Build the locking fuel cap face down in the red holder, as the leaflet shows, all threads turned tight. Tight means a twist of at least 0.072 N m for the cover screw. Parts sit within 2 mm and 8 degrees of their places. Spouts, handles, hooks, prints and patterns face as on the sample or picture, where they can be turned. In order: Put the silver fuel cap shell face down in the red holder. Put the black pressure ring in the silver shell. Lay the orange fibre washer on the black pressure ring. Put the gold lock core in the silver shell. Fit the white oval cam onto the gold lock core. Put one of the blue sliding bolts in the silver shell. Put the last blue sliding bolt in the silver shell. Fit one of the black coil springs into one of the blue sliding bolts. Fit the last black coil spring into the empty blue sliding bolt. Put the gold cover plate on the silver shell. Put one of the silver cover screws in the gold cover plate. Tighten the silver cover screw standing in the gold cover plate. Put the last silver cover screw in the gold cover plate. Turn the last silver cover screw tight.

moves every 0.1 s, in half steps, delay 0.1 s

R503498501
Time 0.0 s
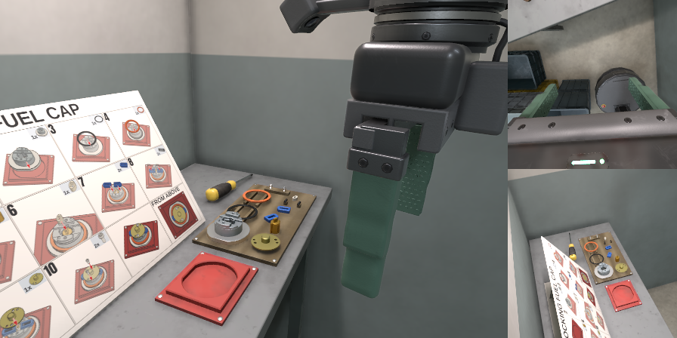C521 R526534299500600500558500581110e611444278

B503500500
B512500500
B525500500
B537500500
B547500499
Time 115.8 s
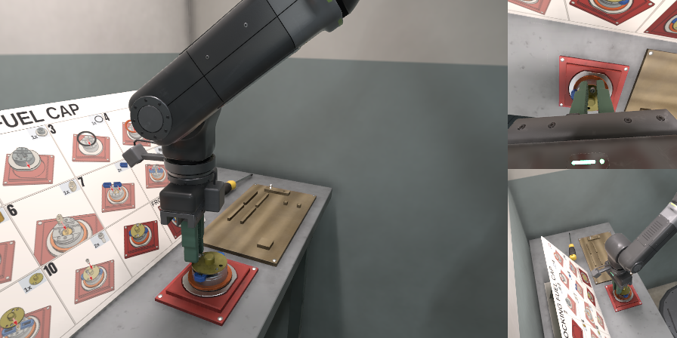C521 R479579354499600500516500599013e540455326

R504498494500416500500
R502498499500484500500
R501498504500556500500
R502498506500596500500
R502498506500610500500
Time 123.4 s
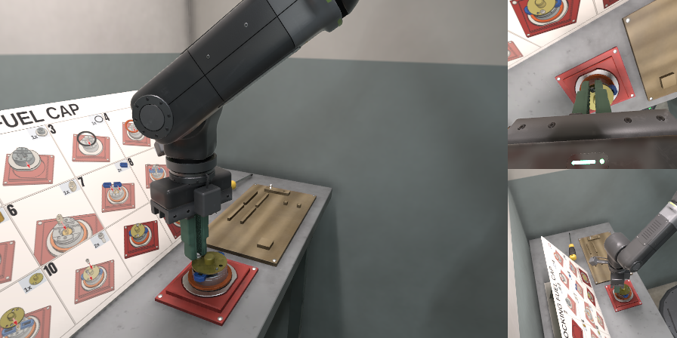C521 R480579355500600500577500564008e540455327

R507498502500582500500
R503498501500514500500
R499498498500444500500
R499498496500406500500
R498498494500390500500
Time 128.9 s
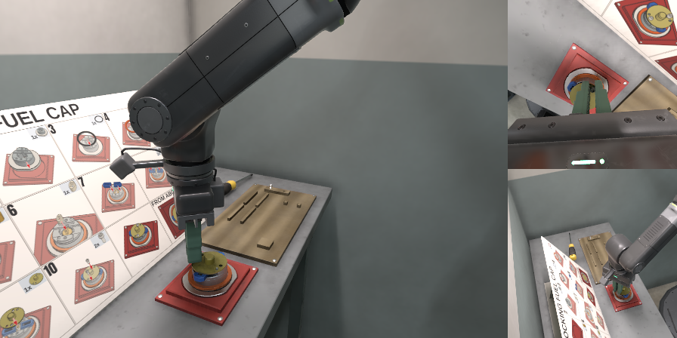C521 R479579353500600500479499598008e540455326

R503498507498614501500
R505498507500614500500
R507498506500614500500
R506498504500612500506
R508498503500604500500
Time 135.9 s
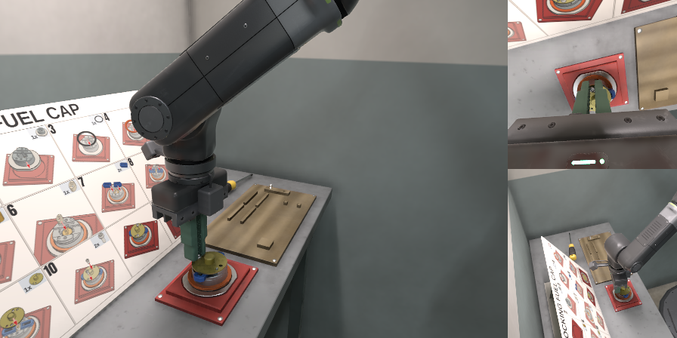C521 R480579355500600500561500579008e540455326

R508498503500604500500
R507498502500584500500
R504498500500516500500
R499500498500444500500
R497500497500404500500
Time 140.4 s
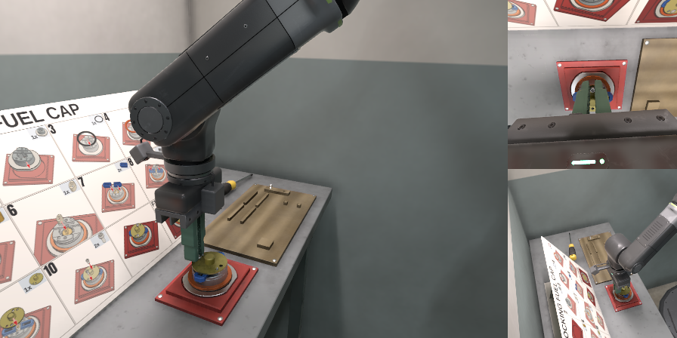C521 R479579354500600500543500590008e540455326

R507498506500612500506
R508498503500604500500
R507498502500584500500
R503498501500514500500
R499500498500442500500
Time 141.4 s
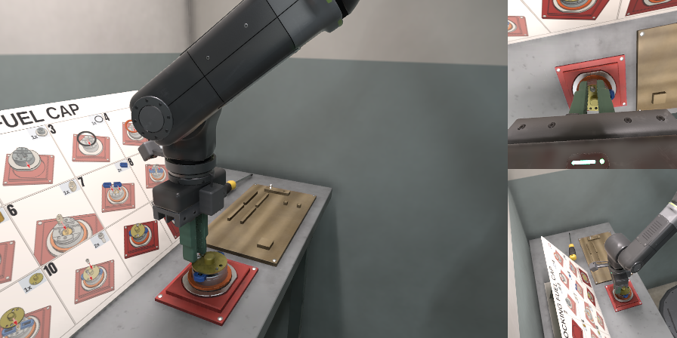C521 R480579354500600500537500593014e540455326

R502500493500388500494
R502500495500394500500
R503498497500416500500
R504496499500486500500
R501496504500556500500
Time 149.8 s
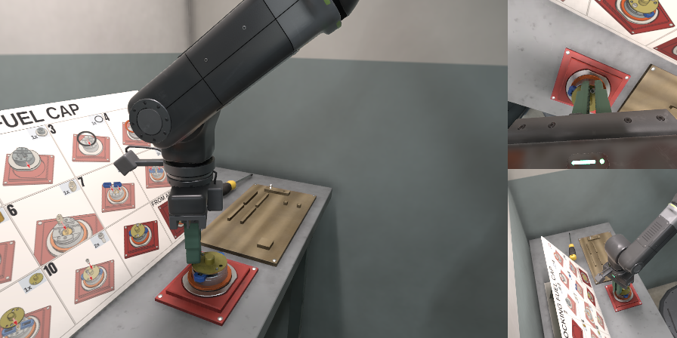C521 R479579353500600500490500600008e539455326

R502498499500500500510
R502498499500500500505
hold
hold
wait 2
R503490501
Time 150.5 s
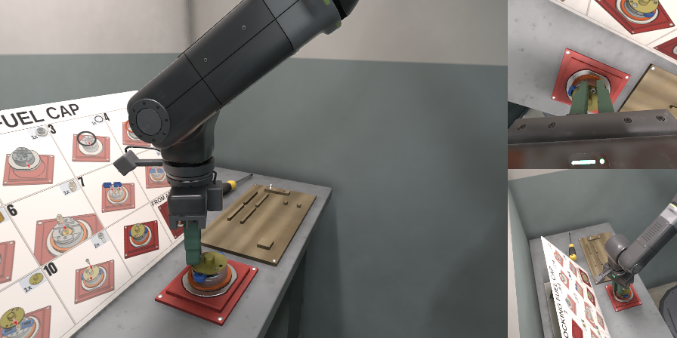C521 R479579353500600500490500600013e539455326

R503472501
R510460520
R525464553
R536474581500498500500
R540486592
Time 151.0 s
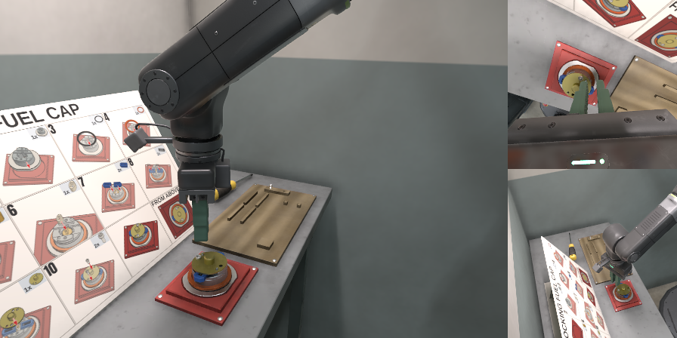C521 R483572361500600500490500599013e543452328

R541494595500498500503
R541498595
R541500594
R541500594
R541498594502498499500
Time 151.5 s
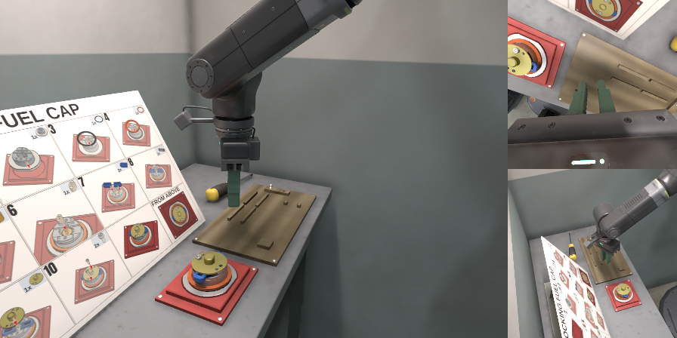C521 R492571385500600499489501599016e548452342

R541498594
R541498594
R541498595501498502500
R541500594
R541502594
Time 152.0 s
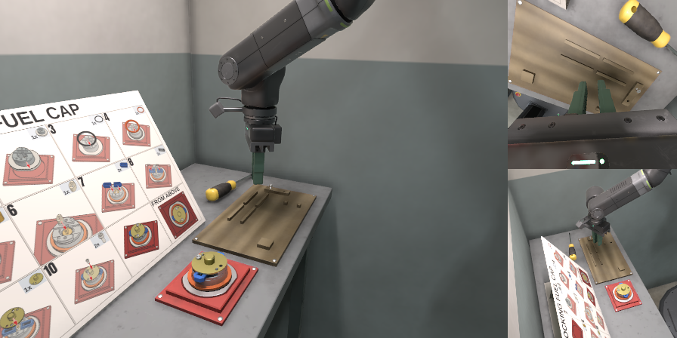C521 R503571411500600500487500599016e552455356

R540508592
R539514588502498499500
R531524569
R517532538
R507526512
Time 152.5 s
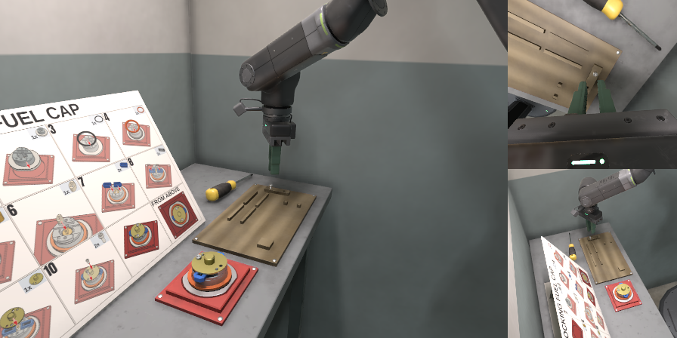C521 R514576437500600500486500599016e555463371

R503510501
hold
R499498498500500500500
hold
hold
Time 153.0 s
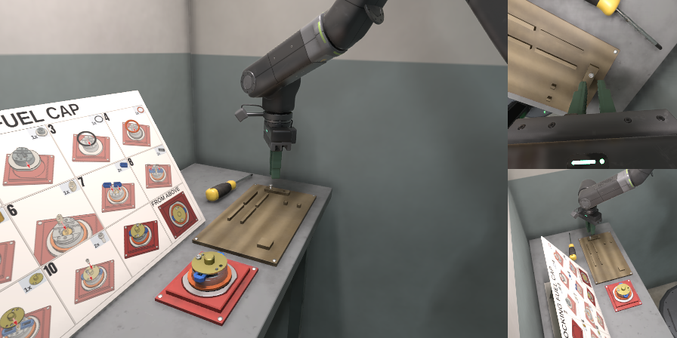C521 R514578438500600500486500599016e554465373

hold
hold
R500498496
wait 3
R499514498
R499528498
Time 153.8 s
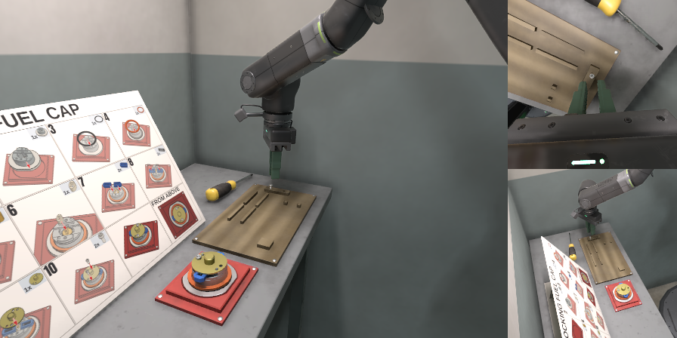C521 R514578437500600500486500599016e554465373

R501530497
R501520497
R501510497
hold
hold
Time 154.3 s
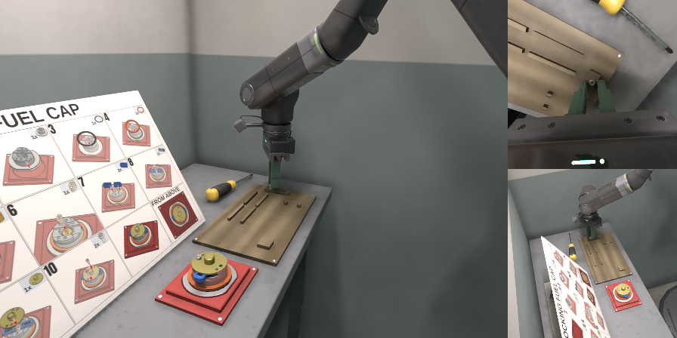C521 R514585437500600500486500599016e552469375

R501498497500500500492
hold
hold
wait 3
R500486500
R501472497
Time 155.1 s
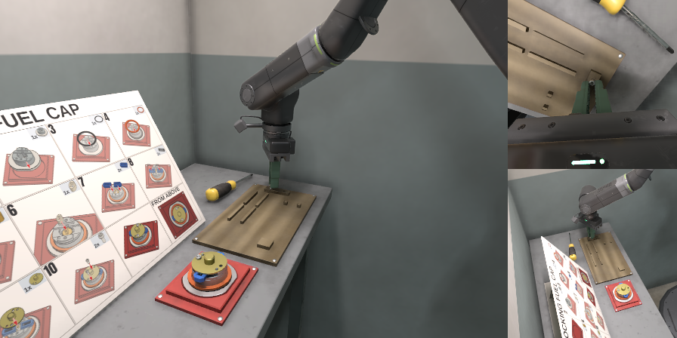C521 R514585437500600500486500599008e552469375

R499452486500496500500
R493440471500492500500
R487442445500492500500
R483454423500492500500
R478470410500490500500
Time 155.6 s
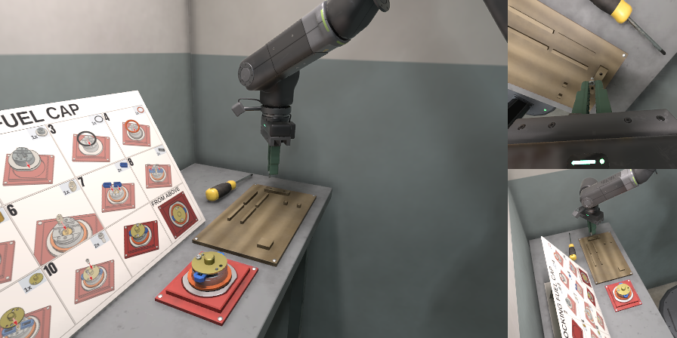C521 R512573431500600500481500598008e555460368

R476486404500490500500
R477496402500490500500
R478498404500490500500
R477498404500490500500
R477498404500490500500
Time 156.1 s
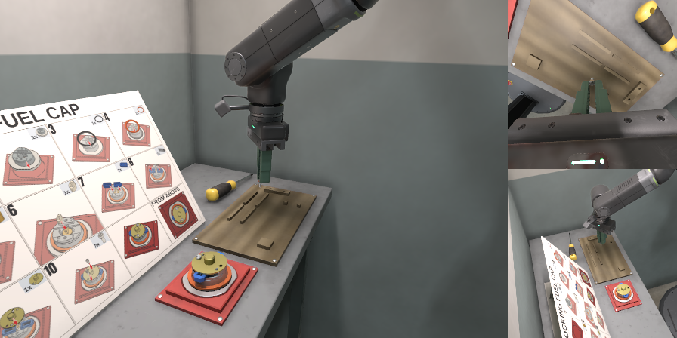C521 R506569405500600501472499596008e555451352

R476498404498492501500
R477500404498492501500
R477498404500490500500
R477498404500490500500
R477500404498490501500
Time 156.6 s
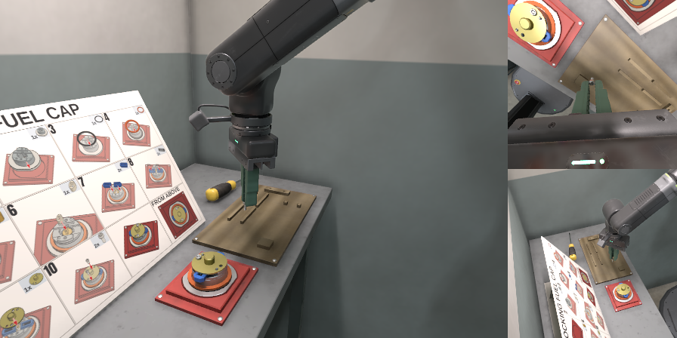C521 R500569381500600501465499594008e553446337

R477502404498490501500
R476506406500490500500
R480512416500492500500
R488522447498494501500
R497530482498496501500
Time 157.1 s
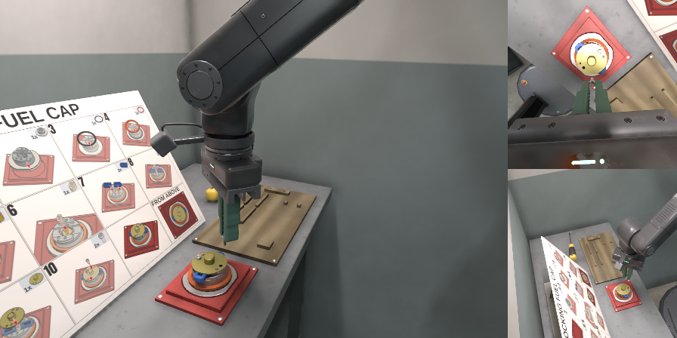C521 R492570352500600501455499589008e551445324

R501520497
hold
hold
hold
R503500501
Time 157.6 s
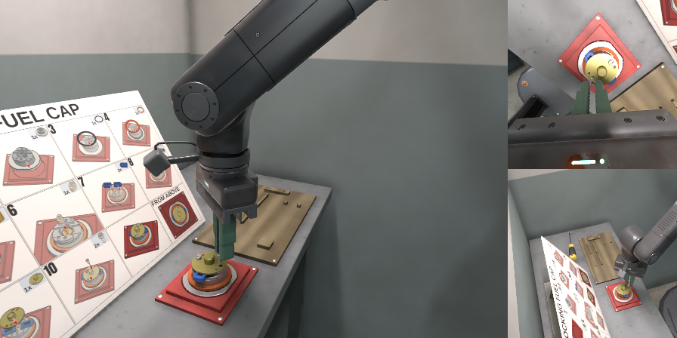C521 R491574350500600500454500589008e548447324

hold
R503500503
hold
hold
hold
R503504501
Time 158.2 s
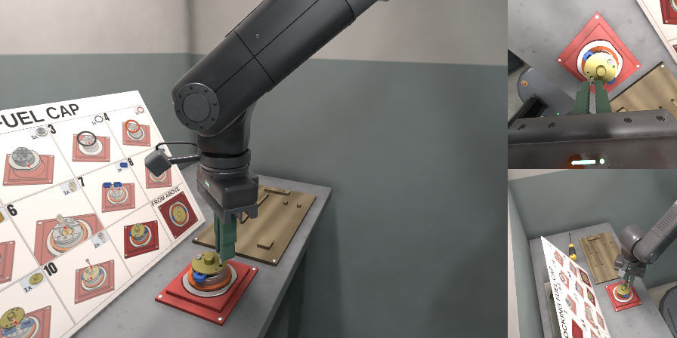C521 R492575350500600500454500589008e548447324

R503508501
R502508499
R504506499
hold
hold
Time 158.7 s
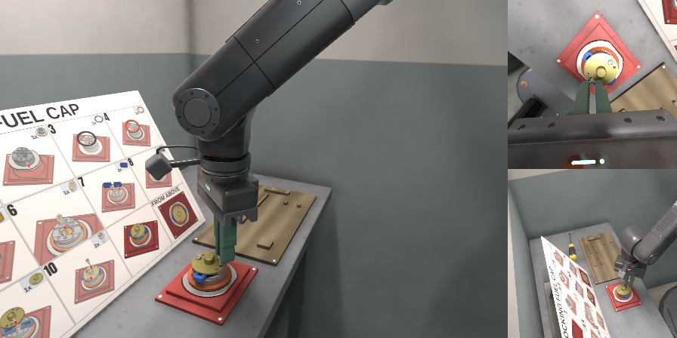C521 R492576350499600500454500589009e547448324

hold
R503496501
R503490501
R502488499
hold
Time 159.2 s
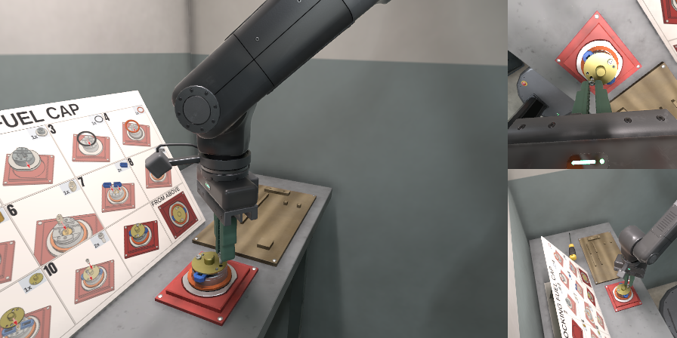C521 R492575350500600500454500589008e548448324

hold
hold
R502504499
R504508499
R504508499
R503506501
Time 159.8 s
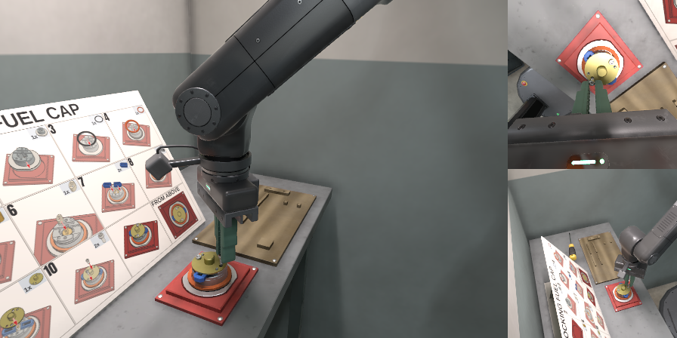C521 R492576350500600500454500589008e548448324

hold
hold
R502496499
R504488499
hold
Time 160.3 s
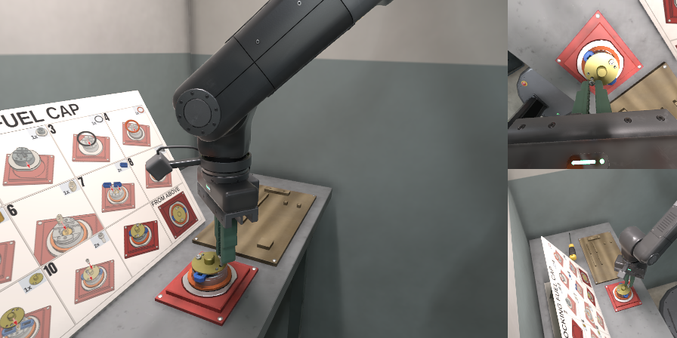C521 R492576350500600500454500589008e547448324

R503494501
hold
hold
R502500499
R502502499
hold
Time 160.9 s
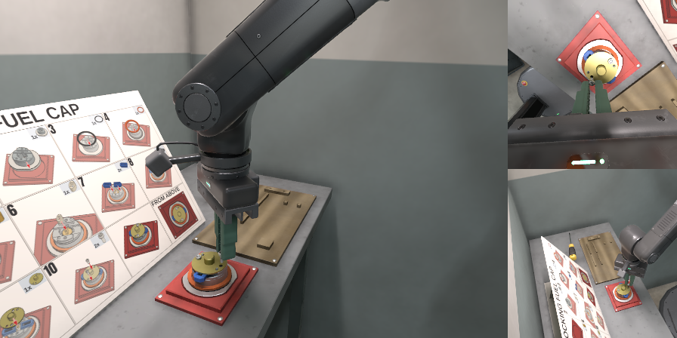C521 R492575350500600500454500589008e548447324

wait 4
R502498499
hold
hold
R502500499
R502504499
R502506499
R503504501
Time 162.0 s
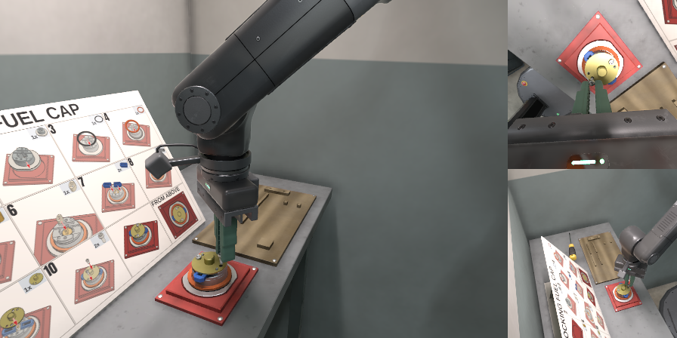C521 R492576350500600500454500589008e548448324

R503502501
hold
hold
R502494499
R502486499
hold
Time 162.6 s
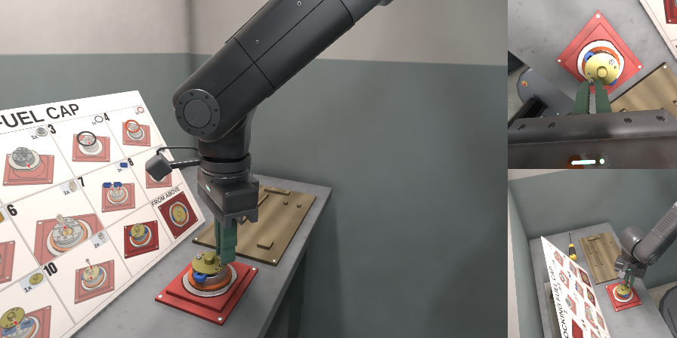C521 R492576350500600500454500589008e548448324

R504494500
hold
hold
R500500500
R500502500
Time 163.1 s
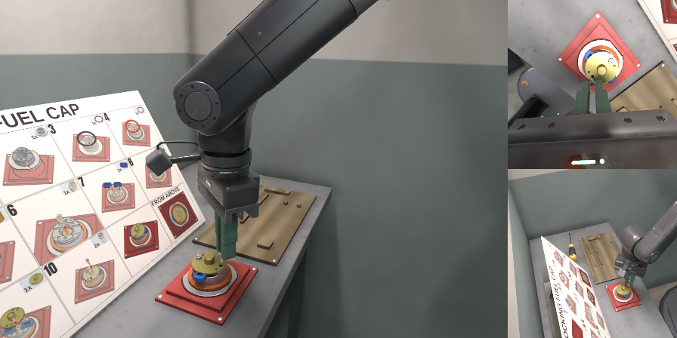C521 R492574350500600500454500589008e549447324

R502502499
hold
hold
hold
R503502501
R503504501
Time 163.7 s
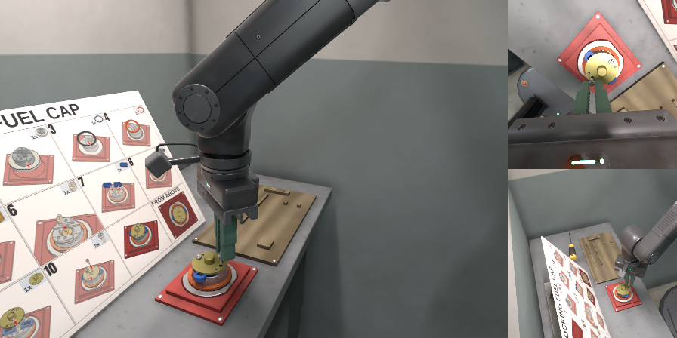C521 R492575350500600500454500589008e548447324

R503506501
R503506501
hold
hold
R502504499
R503508501
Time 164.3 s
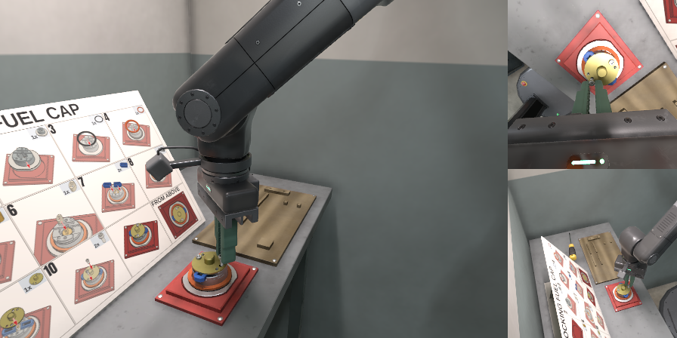C521 R492576350500600500454500589008e547448324

R503512501
R503514501500504500497
R504510499500526500505
R506508498499552498500
R507506495499582498500
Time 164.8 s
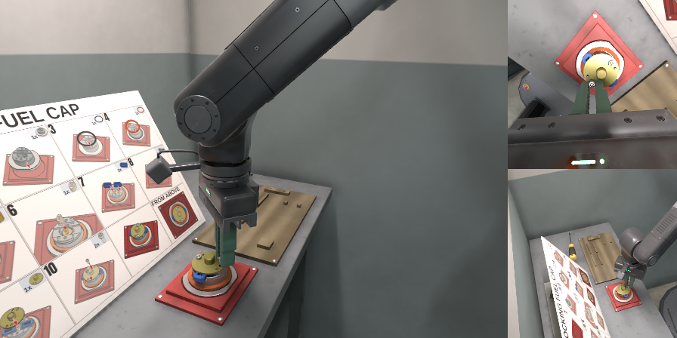C521 R492578350499600500457500590009e547449324

R506506493499604498500
R503506492499612498500
R503504492499616498500
R500500494500616500500
R498498494500612500510
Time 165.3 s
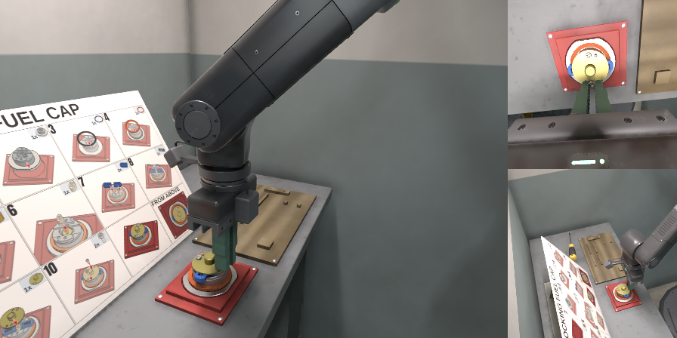C521 R492579349500600500552500585008e546449323

R496498495500604500505
R497498497500582500500
R501498502500514500500
R504500505500444500500
R506500504498404501500
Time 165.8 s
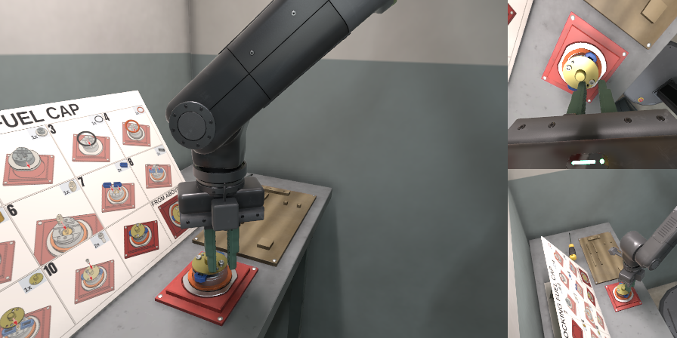C521 R491579348500600500595499530013e545449323

R508498503498390501500
R507498506501388502500
R505498507501386502500
R505498507500386500500
R503498507500388500494
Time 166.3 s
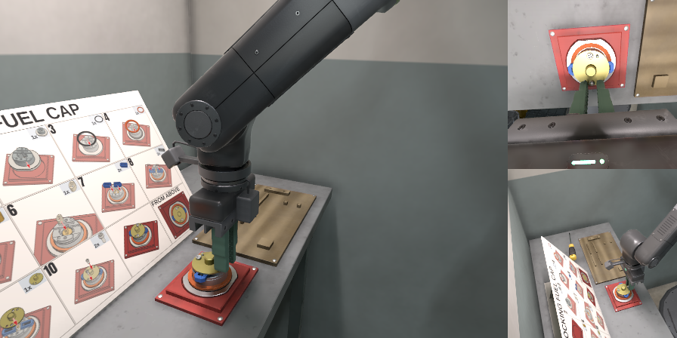C521 R492579349500600500536500593013e546449324

R500498506502396499500
R500498504502416499500
R502498499500484500500
R503498497500558500500
R504498494500596500500
